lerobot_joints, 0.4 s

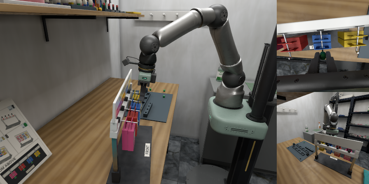R joints -40 28 4 85 -6 61 37, 472 384 255, 11 2 -99, 17 -99 0, 15. Torso joints 518. Base. Camera 302 1076 573, 24 -89 -38, -96 -27 1
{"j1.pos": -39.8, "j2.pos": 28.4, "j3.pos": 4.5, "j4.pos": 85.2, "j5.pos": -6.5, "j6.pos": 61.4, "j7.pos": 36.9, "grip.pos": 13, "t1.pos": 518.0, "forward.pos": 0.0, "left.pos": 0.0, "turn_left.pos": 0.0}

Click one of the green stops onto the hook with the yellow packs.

{"j1.pos": -39.8, "j2.pos": 27.6, "j3.pos": 4.5, "j4.pos": 83.6, "j5.pos": -6.5, "j6.pos": 63.8, "j7.pos": 36.7, "grip.pos": 0, "t1.pos": 517.6, "forward.pos": 0.0, "left.pos": 0.0, "turn_left.pos": 0.0}
